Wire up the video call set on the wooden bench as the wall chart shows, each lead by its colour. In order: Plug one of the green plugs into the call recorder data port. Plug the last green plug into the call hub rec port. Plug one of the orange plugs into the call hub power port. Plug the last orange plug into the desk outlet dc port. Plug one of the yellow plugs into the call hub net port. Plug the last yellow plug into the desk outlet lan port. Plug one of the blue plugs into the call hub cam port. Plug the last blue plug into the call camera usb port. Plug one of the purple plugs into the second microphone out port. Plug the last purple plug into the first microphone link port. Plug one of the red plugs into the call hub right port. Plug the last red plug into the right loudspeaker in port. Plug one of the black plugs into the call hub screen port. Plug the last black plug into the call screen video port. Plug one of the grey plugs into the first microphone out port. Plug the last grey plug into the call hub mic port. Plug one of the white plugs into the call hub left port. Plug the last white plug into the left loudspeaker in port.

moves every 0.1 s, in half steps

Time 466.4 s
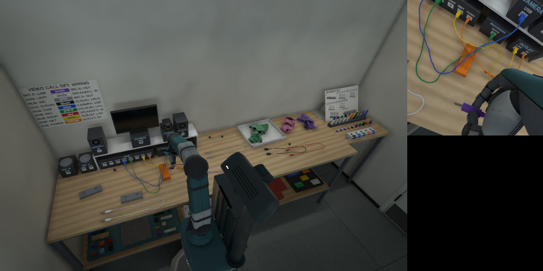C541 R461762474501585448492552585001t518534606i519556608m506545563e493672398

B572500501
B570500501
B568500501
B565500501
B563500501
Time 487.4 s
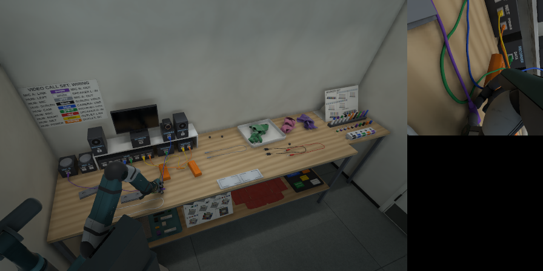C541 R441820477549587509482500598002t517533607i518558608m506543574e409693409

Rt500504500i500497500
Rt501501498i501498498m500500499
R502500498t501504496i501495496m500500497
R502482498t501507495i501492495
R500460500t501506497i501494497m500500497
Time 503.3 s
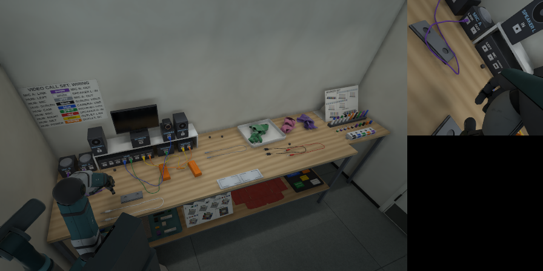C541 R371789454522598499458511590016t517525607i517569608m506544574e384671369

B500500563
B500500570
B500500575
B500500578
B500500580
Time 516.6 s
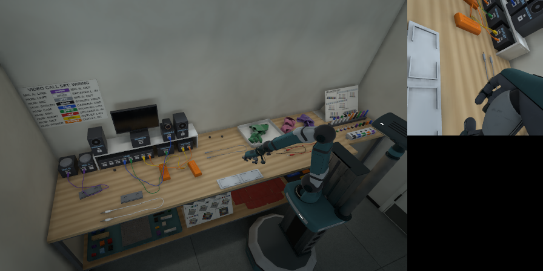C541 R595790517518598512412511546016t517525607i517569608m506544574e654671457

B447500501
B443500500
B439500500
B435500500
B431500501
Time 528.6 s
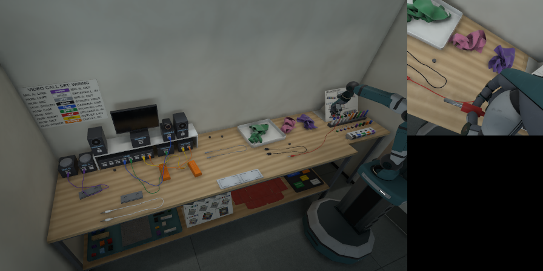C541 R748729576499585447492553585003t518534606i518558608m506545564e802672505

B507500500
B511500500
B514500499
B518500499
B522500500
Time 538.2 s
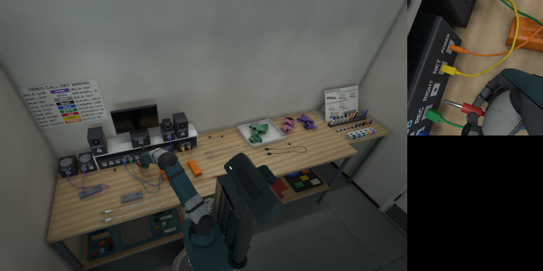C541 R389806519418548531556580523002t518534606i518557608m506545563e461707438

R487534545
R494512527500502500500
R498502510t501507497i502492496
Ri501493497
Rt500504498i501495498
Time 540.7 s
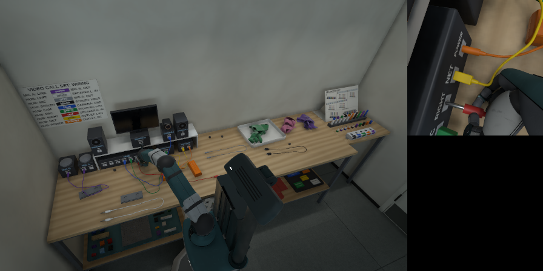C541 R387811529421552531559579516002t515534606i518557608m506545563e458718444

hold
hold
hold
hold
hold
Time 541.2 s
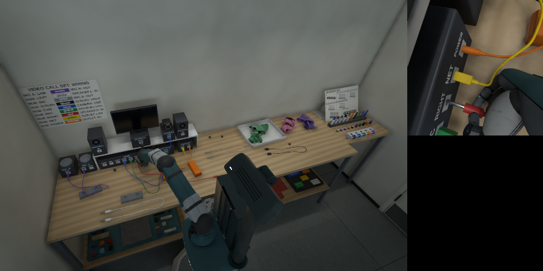C541 R387811529421552531559579516002t516535606i518557608m506545563e458718444

hold
hold
hold
hold
hold
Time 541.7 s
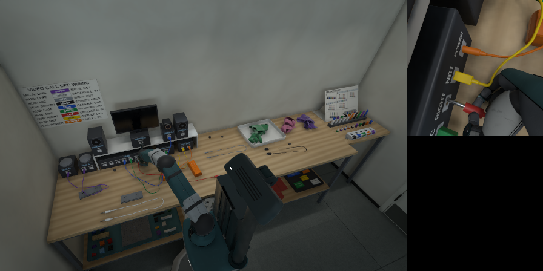C541 R387811529421552531559579516002t516535605i518557609m506545563e458718444

hold
R496498503
hold
hold
hold
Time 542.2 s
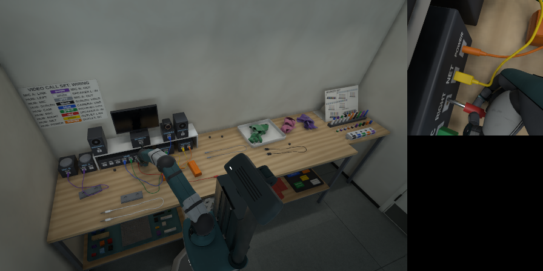C541 R387811529421552531559579516001t516535605i518557609m506545563e458718444

R496500501
R498500498
R498498498
R498496500
R496498501
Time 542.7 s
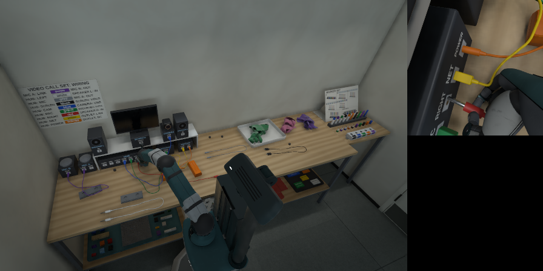C541 R387811529421552531559579517001t517535605i518557609m506545563e458717444

R494502499
R496504499
R498506500
R500502502
R503498504
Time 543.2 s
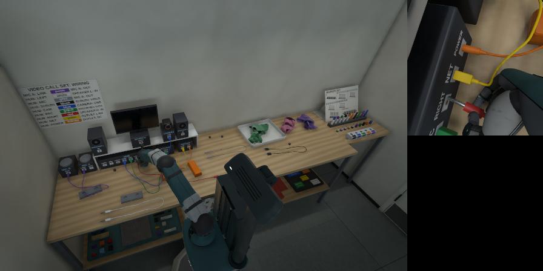C541 R387812529421552531559579517001t517535605i518557609m506545563e458718444

R502494502
R498494502
R496498501
R494502501
R494502503
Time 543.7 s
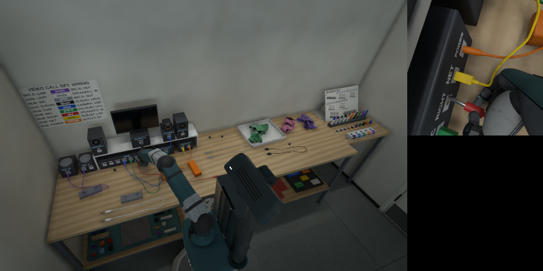C541 R387811529421552531559579517000t517536605i518556608m506545563e458718444

R495500505
hold
hold
hold
hold
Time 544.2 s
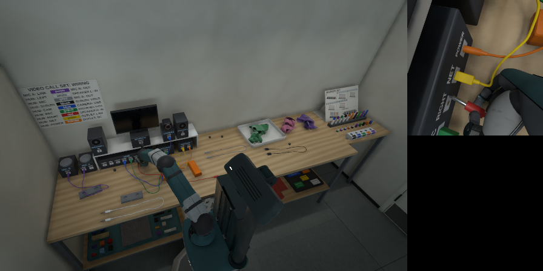C541 R387811529421552531559579516000t516536604i518556608m506545563e458718444

hold
hold
hold
hold
hold
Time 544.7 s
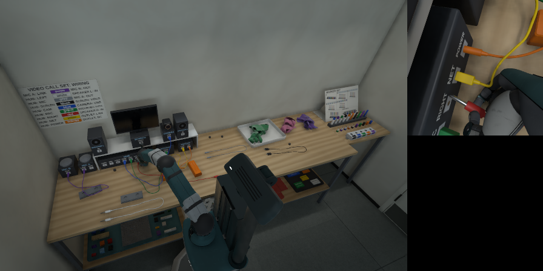C541 R387811529421552532559579516000t517536604i518556608m506545563e458718444

hold
hold
R497500496502496498500
R498502490501492496500
R497504490501486494500
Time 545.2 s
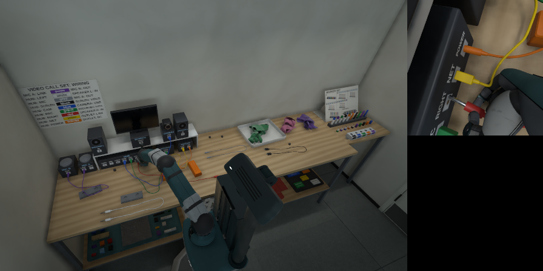C541 R387811528421553530559578518001t517535605i518557609m506545563e458718444

R493504493503484491500t502508497i502490494
R492502499503486493500t501505499i501492496
R492502503501488496500t501504499i501493496
Rt501505498i501492496
R498502500500498498500t502507497i502491495
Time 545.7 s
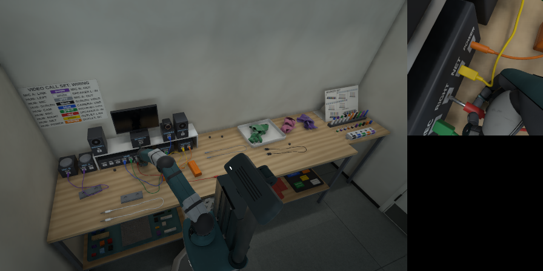C541 R386812528421557522561575526002t517534606i518558609m506545563e458719445

R498500500t501508497i502490495
Rt501509496i502489494
Rt502510496i503488493
R498502500
R498504500i501488493
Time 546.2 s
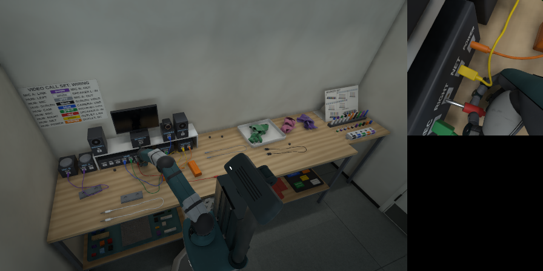C541 R386813528421557522561575526001t516535606i525556609m506545563e458719445

R498504500i495490494
hold
R496500503
R497500505t502509496i502490494
R497500505t501506498i501493496
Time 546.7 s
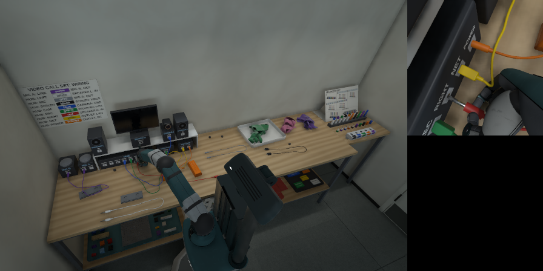C541 R385813528421557522561575526002t517534606i518557609m506545563e457720445

R497498507t502507497i502492495
R497496507t502508497i502491495
R499496508t502509496i502490494
R499498504t502510495i502489493
Rt502511495i502488493
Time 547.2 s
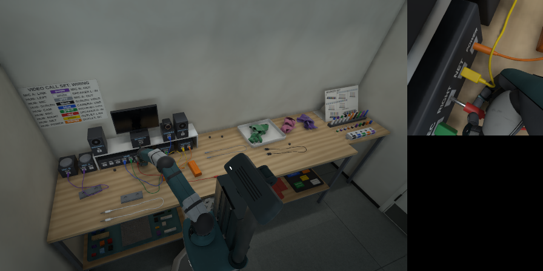C541 R385813529421557522561575526002t517534606i518557609m506545563e457721445

hold
hold
R498496502t502515493i503485491
R501492504t503517491i504483489
R501490506500500500500
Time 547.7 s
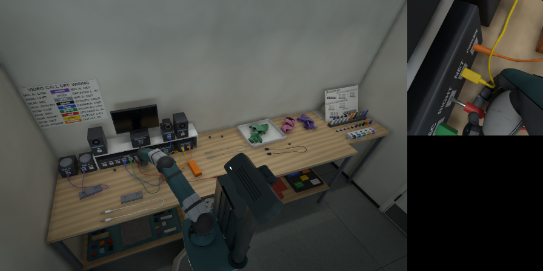C541 R385812529421557522561575526001t517535606i519557609m506545563e458721445

R499490508
R498492512
R496496513
R494498513
R494498513
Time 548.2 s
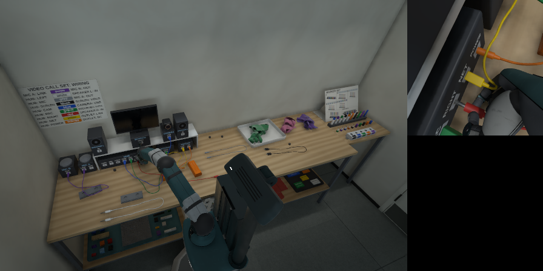C541 R385811531421557523562575525001t517535606i518557609m506545563e458722446

R492498513
R492498513500500500500
R494496513
R494498515
R492498515
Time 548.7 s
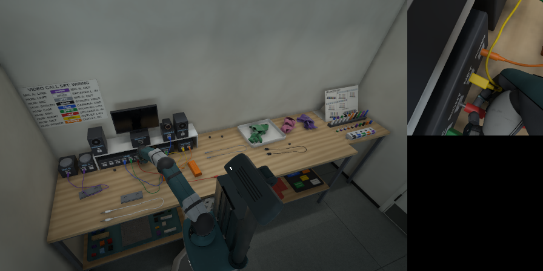C541 R385811533421557523562575525001t516535605i518557609m506545563e457724447

R491498518502500502500
R491498520
R498502502500500500500
R498500500
hold
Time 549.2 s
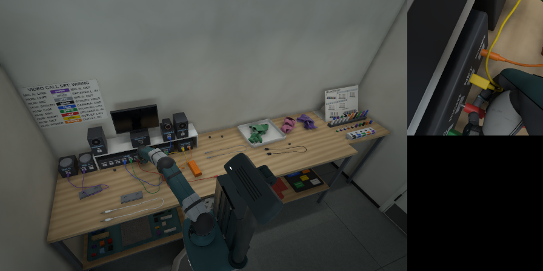C541 R385811533421557524562575524001t517535606i518557609m506545563e457724447

hold
hold
hold
R497494507502498502500
R496490511
R494490511
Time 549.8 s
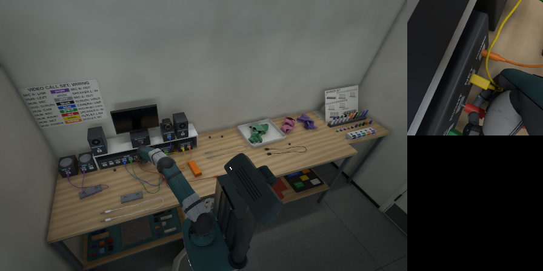C541 R385811533421557524561575525001t516535606i518557609m506545563e457724447

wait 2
R498492510
R500494512502498500500
R500496512
R500498512
R498500512
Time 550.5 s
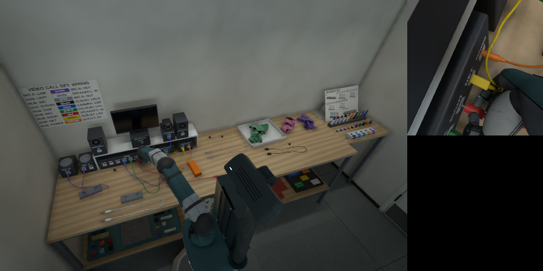C541 R385811534421557524561575525001t516535606i518557609m506545563e457724447

R498502510
R495502509
R493502509
R491502507
R489502508
R487500508
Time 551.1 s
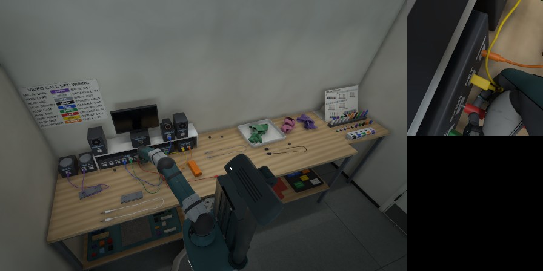C541 R385811534421557524561575525001t516535606i518557609m506545563e457725447

R487496508
R489494510
R489492510
R491492509
R493490509
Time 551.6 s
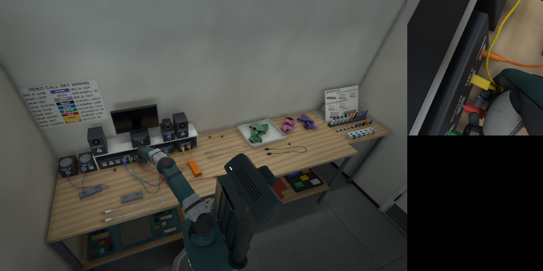C541 R385811534421557524561575524001t516535606i518557609m506545563e457725447

hold
hold
R500500502500500500500
hold
R498500502
hold
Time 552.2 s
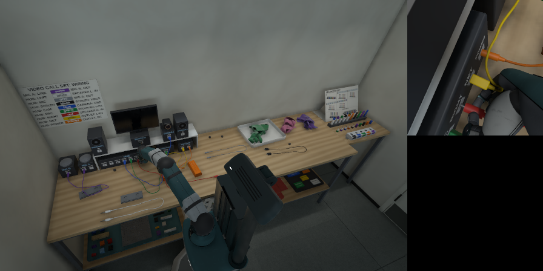C541 R385811534421556525561575523001t517535606i518557609m506545563e457724447

R500500500500500500500
hold
hold
hold
R500500500
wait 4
Rt502515492i503484490m500500501
Rt502508496i502493494m500499504
Rt501499500i500504498m500499508
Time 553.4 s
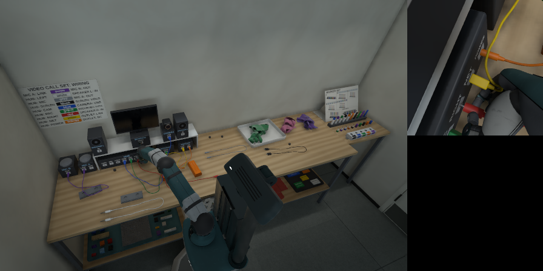C541 R385811533421556525561575523002t517534606i519558609m506544565e457724447

Rt500494502i498508499m500500507
Rt500493502i498508499m500500507
Rt500493502i499507500m500500503
Rt500498499i499504500m500500502
Rt500501499m500499502
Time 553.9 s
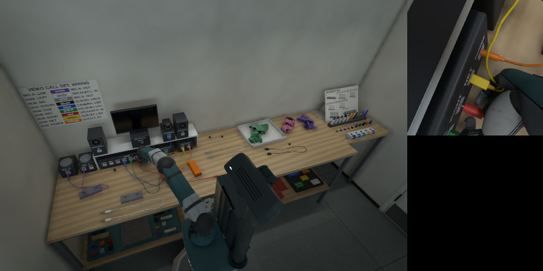C541 R385811534421556525561575523014t517527608i517567607m506544573e457724447

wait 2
Ri500499500
Rm499500501
R498498498i500498500
R497494492502496500500i500498500
R500492486502494500500
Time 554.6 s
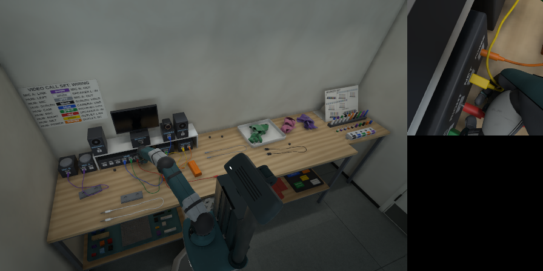C541 R385811533421556524561575524011t517528607i517567608m506543575e457723446

R505496479i500498500
R507498477500498500500
R508500474m501501500
R507500479m501501499
hold
